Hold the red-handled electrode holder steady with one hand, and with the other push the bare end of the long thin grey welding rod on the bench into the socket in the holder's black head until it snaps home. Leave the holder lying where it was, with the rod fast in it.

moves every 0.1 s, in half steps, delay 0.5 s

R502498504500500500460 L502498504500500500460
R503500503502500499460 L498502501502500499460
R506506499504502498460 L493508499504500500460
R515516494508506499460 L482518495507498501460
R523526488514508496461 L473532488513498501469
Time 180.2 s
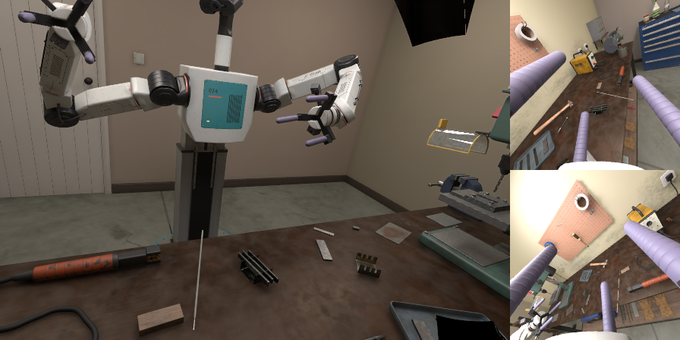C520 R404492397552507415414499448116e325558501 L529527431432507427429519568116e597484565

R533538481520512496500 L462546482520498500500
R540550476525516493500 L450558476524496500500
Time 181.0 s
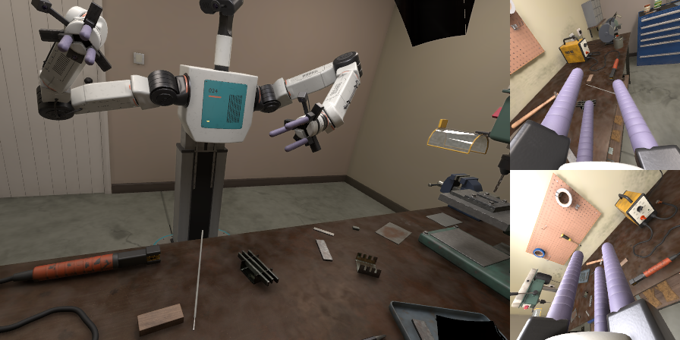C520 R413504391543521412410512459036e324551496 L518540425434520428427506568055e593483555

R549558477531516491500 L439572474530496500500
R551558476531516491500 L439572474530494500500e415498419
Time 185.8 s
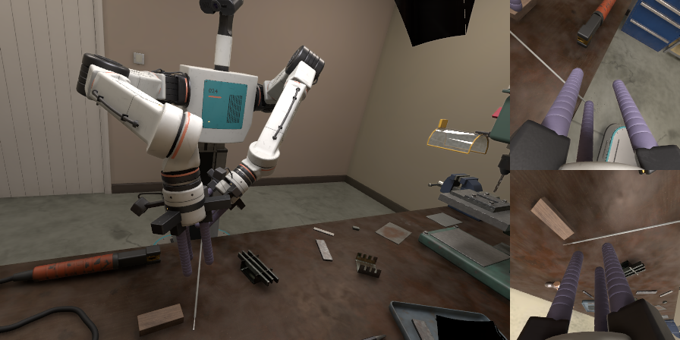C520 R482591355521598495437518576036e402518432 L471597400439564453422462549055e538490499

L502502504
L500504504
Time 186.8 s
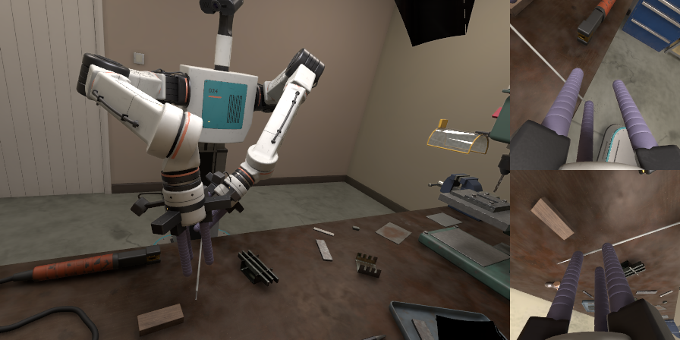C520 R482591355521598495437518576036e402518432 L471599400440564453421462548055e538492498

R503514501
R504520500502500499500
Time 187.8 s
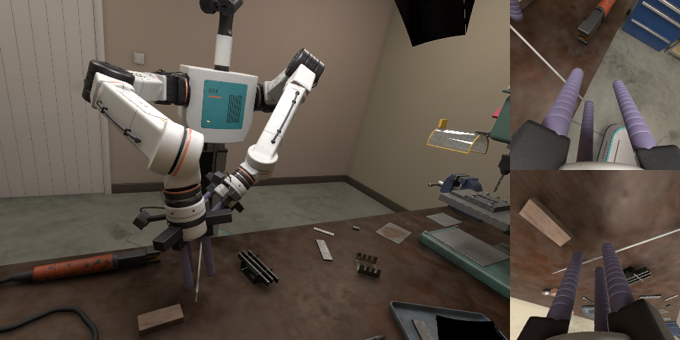C520 R483597355521598497438516576036e406521431 L471599400440564453421461548055e538492498

hold
R501498502500500500464
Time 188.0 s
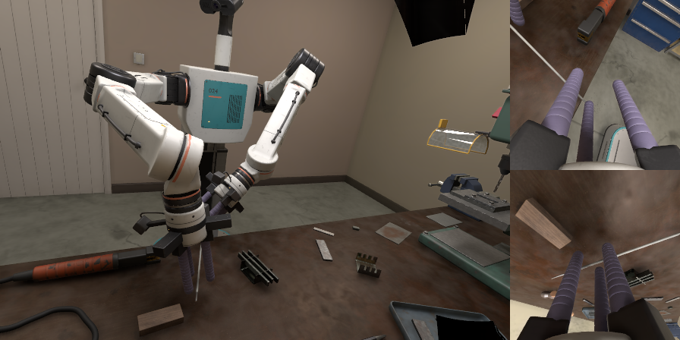C520 R483600354521598497438516577036e407523431 L471599400440564453421461548055e538492498

hold
hold
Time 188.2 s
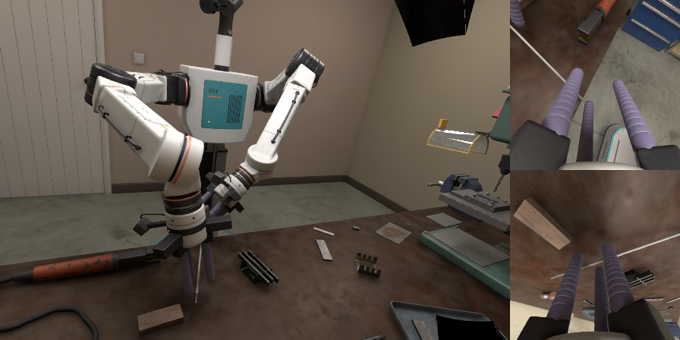C520 R484600354521598497438516577036e407523431 L471599400440564453421462548055e538492498

hold
hold
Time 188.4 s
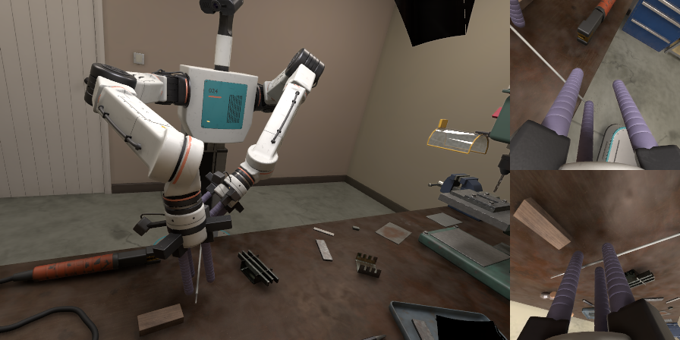C520 R484600354521598497438516577036e407523431 L471599400440564453421462548055e538492498

hold
hold
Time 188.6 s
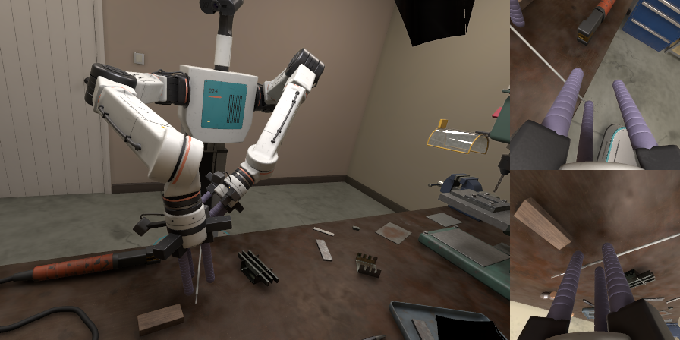C520 R484600354521598497438516577029e407523431 L471599400440564453421462548055e538492498

hold
hold
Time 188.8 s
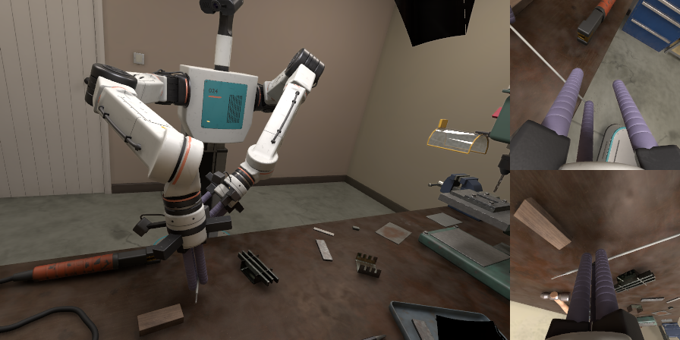C520 R484600354521598497438516577009e407523431 L471599400440564453421461548055e538492498

hold
L501492502
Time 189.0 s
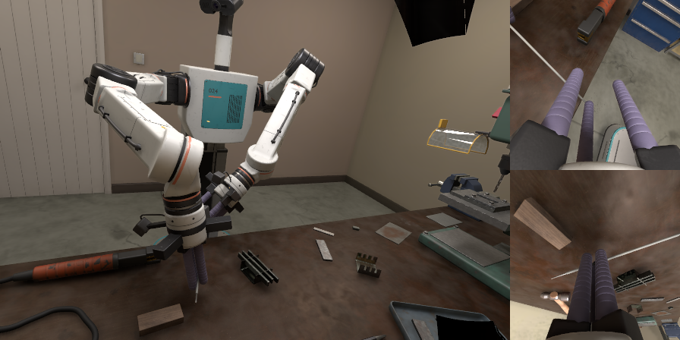C520 R484600354521598497438516577008e407523431 L471599400440564453421461548055e538492498

R502496504 L501484502
R499484503498494501500 L501478502
R496472502499484503500 L502474504
R494462501498474505500 L500462504499502498500
R494458501496468506500 L498452501
R491460500496464506500 L496456495494506496500
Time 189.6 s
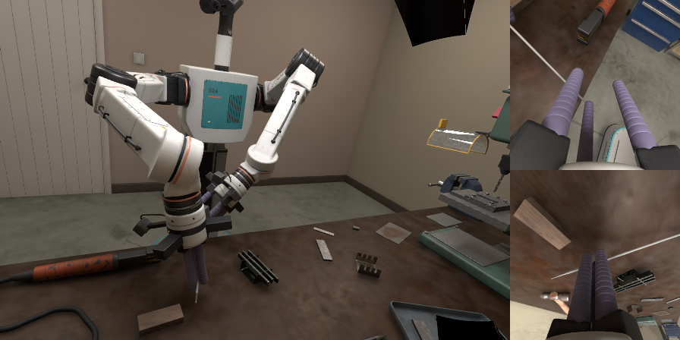C520 R484600354521598497438516577008e407523431 L471599400440564453421461548055e538492498

R491466500496462506500 L491468489488512492500
R493474499494464507500 L486484482482518488500
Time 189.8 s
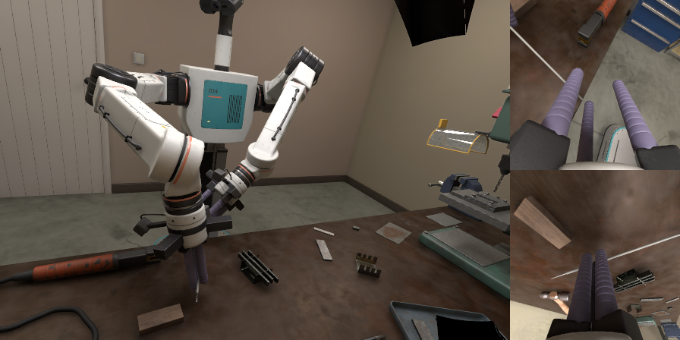C520 R484599354521598497436516575008e407523431 L471597400440564453421462548055e538490499

R493480499494464507500 L481494478478522485500
R493484499495462504500 L481498478478522485500
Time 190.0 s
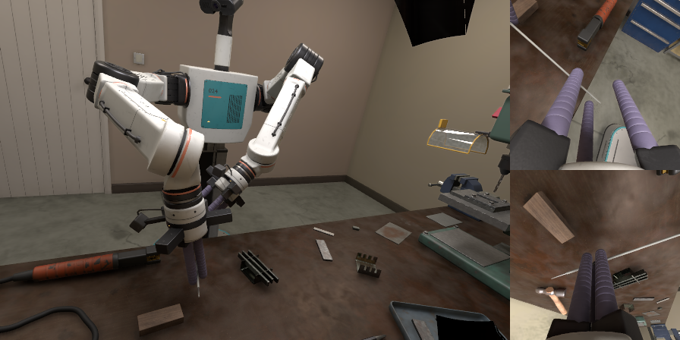C520 R483596354519598499429515569008e409521431 L471593400440564453421462549055e536487500

R493486499495462504500 L481496478477522486500
R492492501493464505500 L480498478477524486500
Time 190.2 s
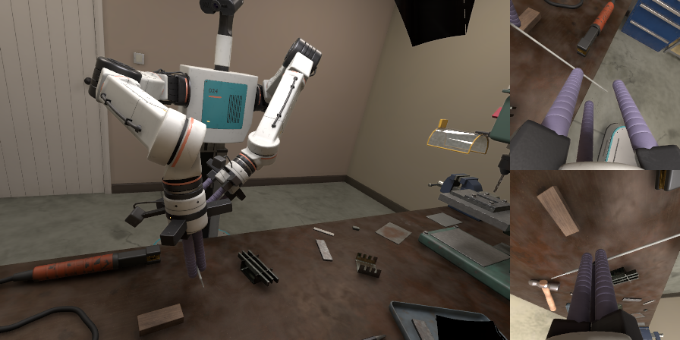C520 R482591353518598500420515558008e411519432 L470588399440564453422464551055e534484501

R494496501493464505500 L481498478478522484500
R493498499495462504500 L481498478478522484500
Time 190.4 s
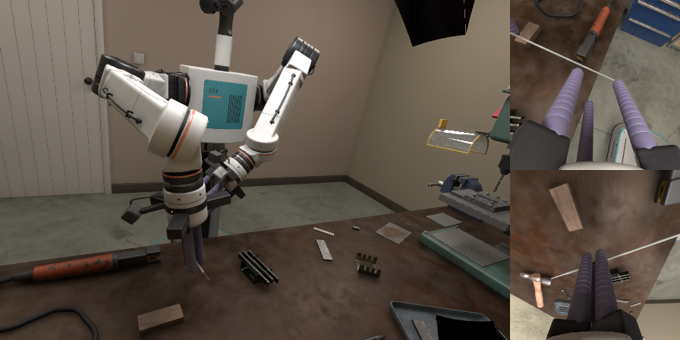C520 R481589353515599500412514546008e412517432 L469586397439564453424471558055e533484501

R493498499495462504500 L480496478477522486500
R493498499493464505500 L481496478477522486500
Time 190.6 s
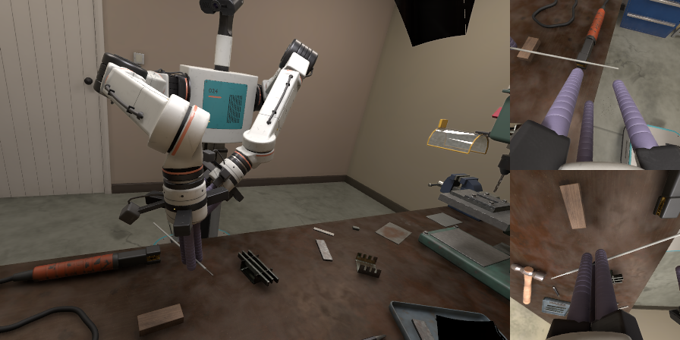C520 R480587352514599500406513532008e414516432 L467586394439564453428480567055e531486499

R495496498493464505500 L481498478478522485500e488538483
R495496498495464502500 L481498478478522485500
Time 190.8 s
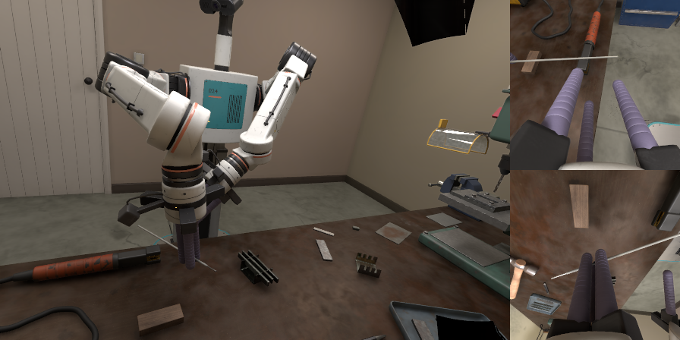C520 R480586352512599500402512518008e414515432 L464586391438563453434490574055e530489498

R495496498495462502500 L481498478477522486500
R493498499495462502500 L481498478477522486500
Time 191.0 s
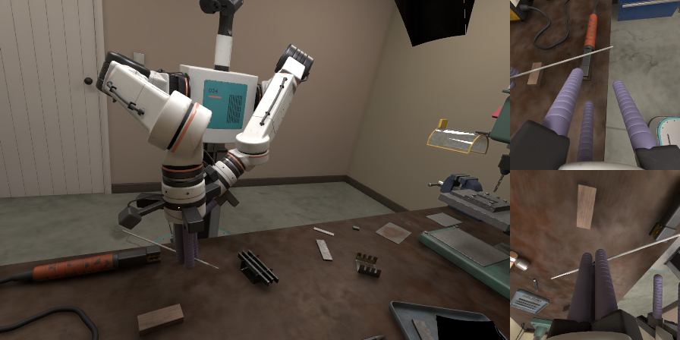C520 R479586351510599500401510504008e415515432 L462586388438563453440501580055e528491496

R494498501495464502500 L480498478478522485500e490546487
R493498499495464502500 L482500479478520485500
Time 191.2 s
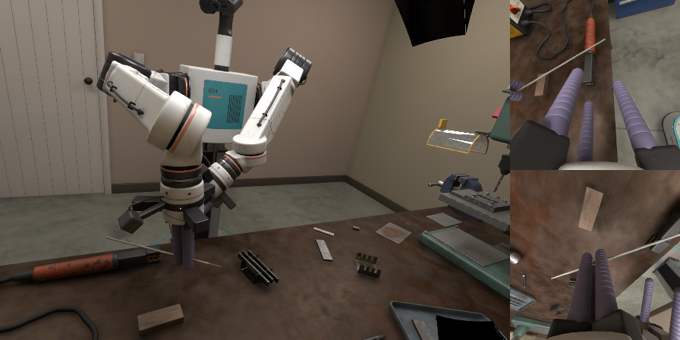C520 R478586350509600499401508489008e416515432 L460586385437562453448511585055e527493495

R495498498494462501500 L482502479479518487500
R495498498492462501500 L479510481485514491500e481556486
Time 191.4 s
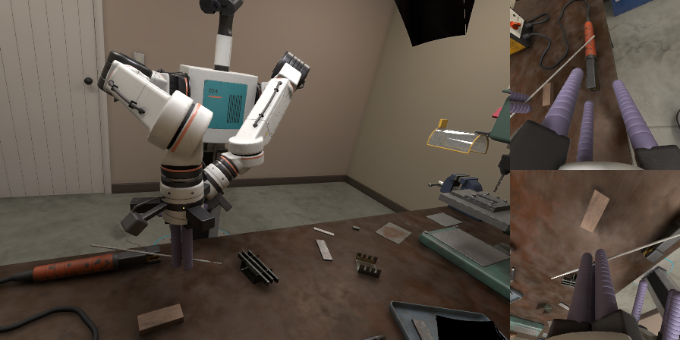C520 R477586350508600498403507475008e416515432 L458586382437562454456521587055e526497494

R494498501492464501500 L478522484490510493500e482568484
R494500501492464501500 L478530485494506496500e482572488
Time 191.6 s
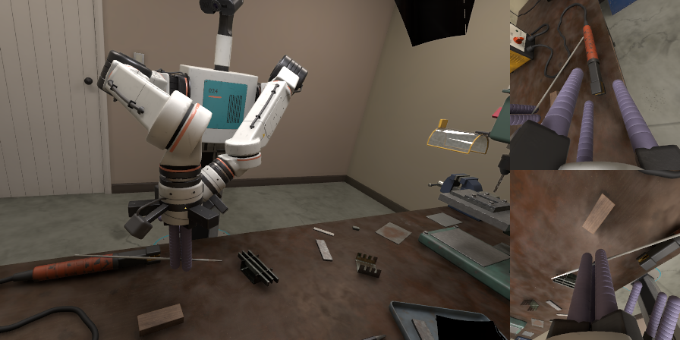C520 R477586349507600497407506465008e416515432 L456587380436562454463529588055e524500492

R494502501491464500500 L479534487e478574490
R494504501489464500500 L485534491e486574493
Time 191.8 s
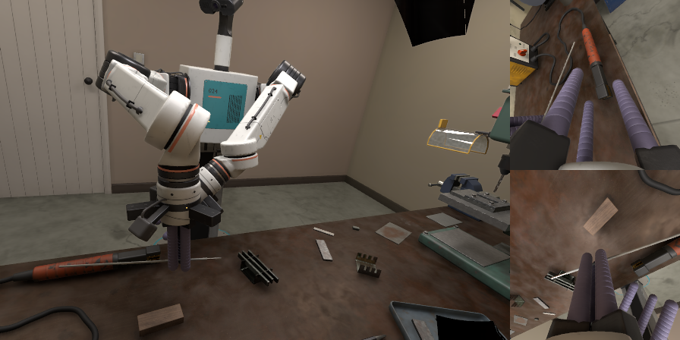C520 R476586348507600496414504449008e415515432 L453587377436562454475540588055e523504491

R493504499487466499500 L489530496e491568495
R496506500487466499500 L498526501e492552497
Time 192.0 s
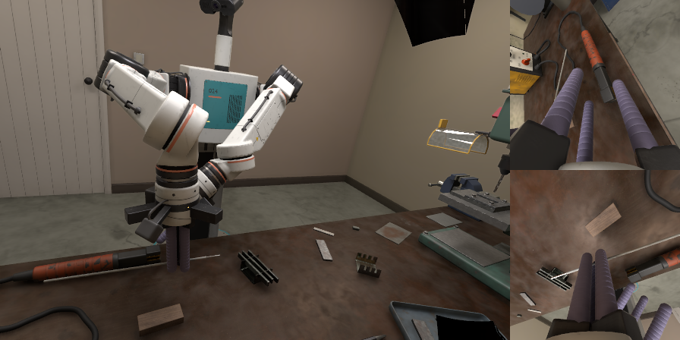C520 R475587348507600494423502436008e414515432 L451588374436561454482546587055e521509490

R495508502487466499500 L502522504
R495508502486466497500 L500514504
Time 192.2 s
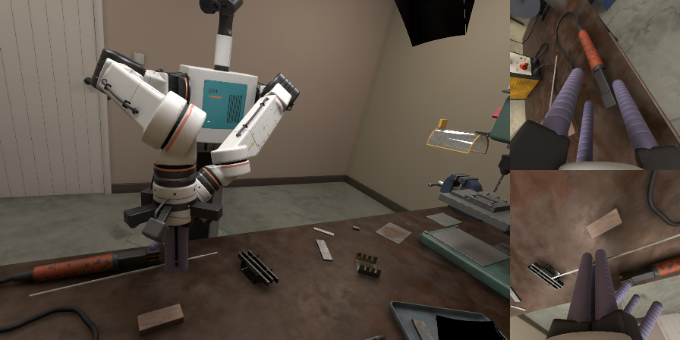C520 R475587347507599493430500429008e411514432 L449591373436562455485548587055e520516488

R496506502487464495500 L500506504
R496508502486464493500 L501502506
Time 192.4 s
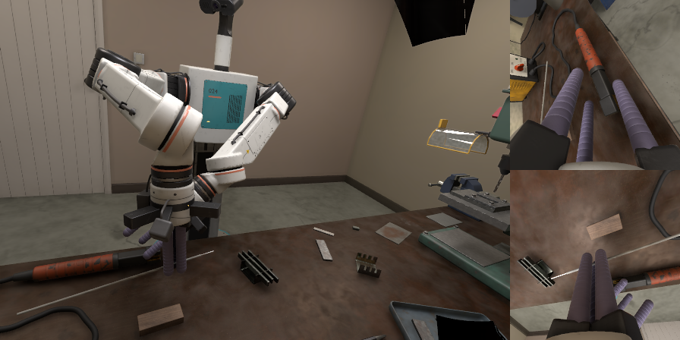C520 R474588347509599490441497420008e408514432 L447595371435561455485548586055e518523488

R496508502486466493500
R497506503485466491500
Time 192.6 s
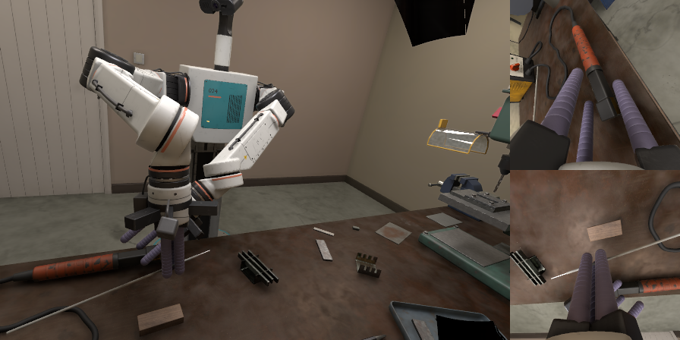C520 R473589346511598486455492411008e404514432 L446599370436561455485548586055e518528488

R499506503487466490500
R500506504489466490500
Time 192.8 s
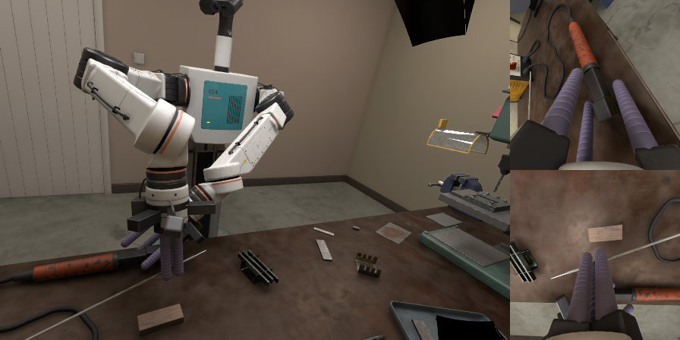C520 R473590346514597482467487407008e400515433 L446601370435561454485548586055e518529488

R501508506489466490500
R500506504488466488500
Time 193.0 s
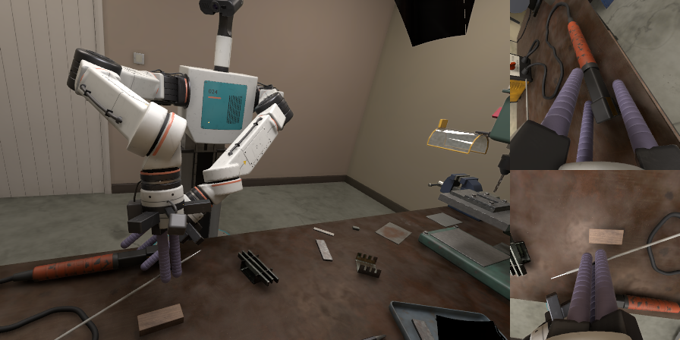C520 R472591346519596479480483404008e395516433 L446602370435561454485548586055e518530488

R501506506490466487500
R503506507490466487500
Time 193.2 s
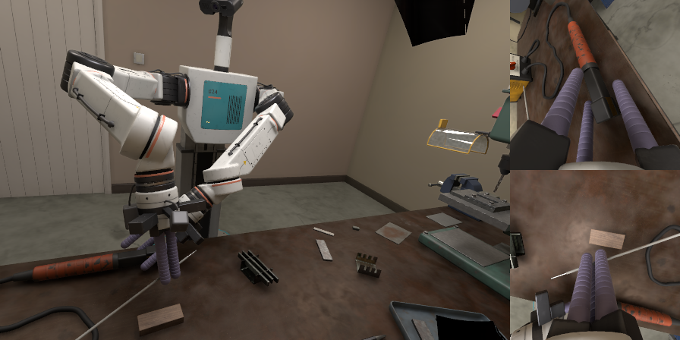C520 R472592346524594477492478403008e391518434 L446602370435561454485548586055e518530488

R503506507491466489500
R503506507493466488500
